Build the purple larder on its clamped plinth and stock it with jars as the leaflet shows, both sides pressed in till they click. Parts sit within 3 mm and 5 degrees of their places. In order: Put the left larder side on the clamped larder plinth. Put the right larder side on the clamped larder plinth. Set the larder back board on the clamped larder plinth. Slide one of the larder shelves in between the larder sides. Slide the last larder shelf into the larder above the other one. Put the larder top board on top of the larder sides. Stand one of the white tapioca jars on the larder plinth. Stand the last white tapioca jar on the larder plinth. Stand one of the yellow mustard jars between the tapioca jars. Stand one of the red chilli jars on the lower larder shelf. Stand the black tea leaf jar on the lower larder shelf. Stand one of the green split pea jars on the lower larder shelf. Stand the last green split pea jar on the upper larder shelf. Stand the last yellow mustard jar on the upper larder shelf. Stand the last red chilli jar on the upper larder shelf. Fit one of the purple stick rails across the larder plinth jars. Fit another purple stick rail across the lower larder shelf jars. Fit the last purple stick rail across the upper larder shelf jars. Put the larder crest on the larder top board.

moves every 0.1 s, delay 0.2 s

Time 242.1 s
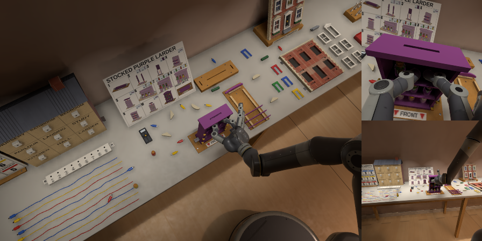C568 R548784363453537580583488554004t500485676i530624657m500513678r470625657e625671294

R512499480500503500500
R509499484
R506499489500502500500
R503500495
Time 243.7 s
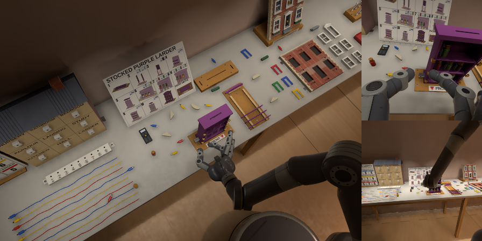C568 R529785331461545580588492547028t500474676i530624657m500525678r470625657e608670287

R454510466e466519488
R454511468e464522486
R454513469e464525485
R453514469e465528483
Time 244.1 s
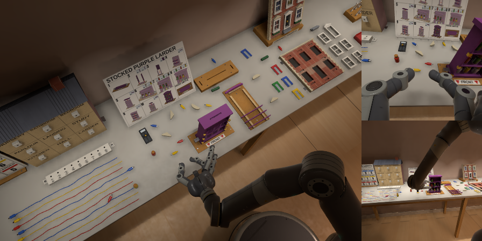C568 R509789316462549578589495546028t500473676i530624657m500525678r470625657e593677281

R453515469501500501500e465531480
R453515470e467532478
R454515470e469534477
R454515471501499501500
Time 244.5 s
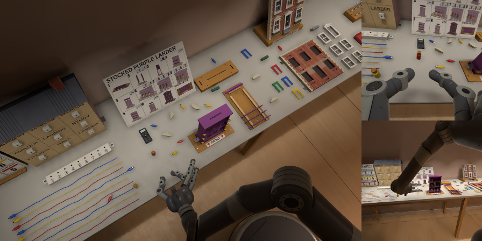C568 R487795302462549579589495546028t500473676i530624657m500525678r470625657e576690274

R457514473
R462512476
R472508482
R483505489
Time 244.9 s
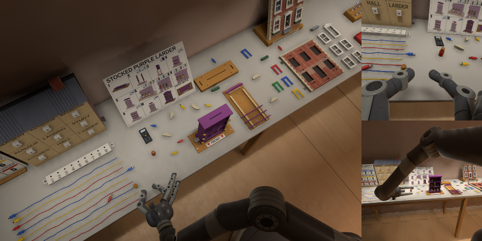C568 R467802290462548579589494546028t500473676i530624657m500525678r470625657e563705262

R492502496
R498500499500500501500
R500500500500500501500
hold
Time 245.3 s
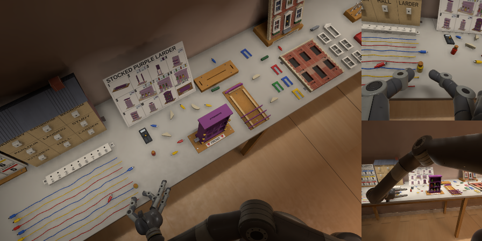C568 R458805284462547579589494546028t500473676i530624657m500525678r470625657e558712255

R500500501
R499503504
R497508508
R494514512
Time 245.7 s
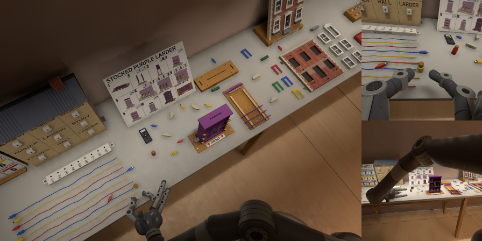C568 R458805284462547579589495546028t500473676i530624657m500525678r470625657e558712255

R491516515
R492515514e500520503
R493512513e500518503
R494510513e501513502
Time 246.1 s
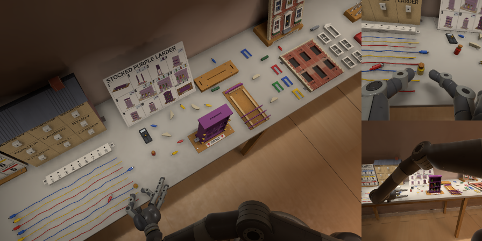C568 R455811290462547580589495545028t500473676i530624657m500525678r470625657e557720255

R494508511e499509499
R495506509e499507500
R496505508
hold
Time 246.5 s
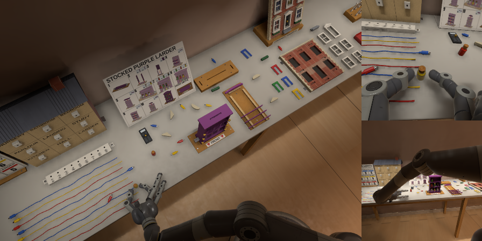C568 R452815294462547580589495546028t500473676i530624657m500525678r470625657e557725255

hold
hold
hold
R500500501t500504500m500496500
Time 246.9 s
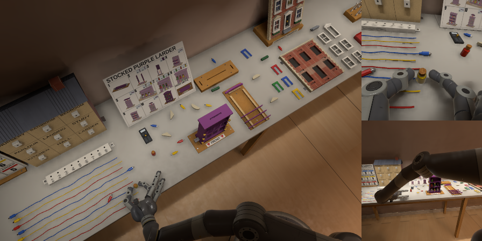C568 R451817296462547579589495546028t500473676i530624657m500525678r470625657e557727255

Rt500511500m500489500
Rt500502500i500499502m500496499r500498502
Rt500502500i500501500m500498500r500499500
Rt500505500m500496500r500499500
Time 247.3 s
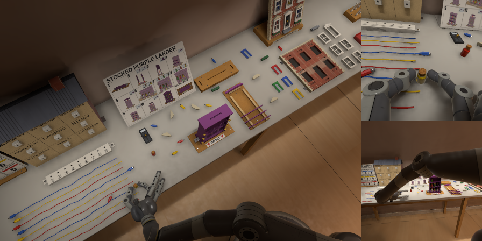C568 R451817297462547579589495546017t500478676i530624657m500519678r470625657e557727255

Rt500504499i500498501m500495499r500499501
Rt500504499i500495505m500493498r500496504
Rt500501500i500501499m500497499r500501500
Rt500503499i500501499m500494498r500496504
